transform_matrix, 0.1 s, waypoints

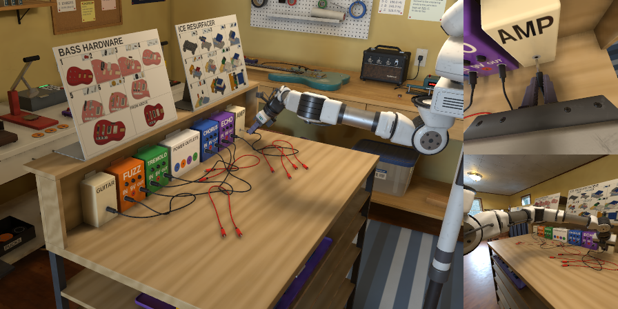R 942 -208 905, 62 -1 -79, -1 -100 0, 12. Base. Camera 113 1501 1600, 44 -81 -39, -87 -49 3
matrix: 0.787 -0.012 0.616 0.942 -0.008 -1.000 -0.009 -0.208 0.616 0.002 -0.787 0.905; gripper: 0.012
base: 0.000 0.000 0.000

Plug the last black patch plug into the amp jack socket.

matrix: 0.787 -0.001 0.618 0.948 0.007 -1.000 -0.011 -0.207 0.618 0.013 -0.786 0.905; gripper: 0.000
